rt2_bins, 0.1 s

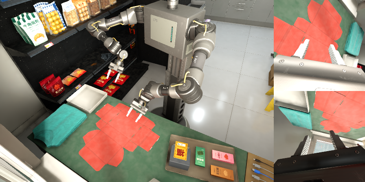R 451 -220 277, 69 11 -71, -50 79 -37, 60. L 544 125 201, 60 -14 -79, 36 -83 43, 59. Base. Camera 930 678 1073, -45 -57 -69, -74 67 -6

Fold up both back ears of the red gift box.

0 131 131 124 129 127 126 117 126 129 125 114 131 149 117 128 128 128
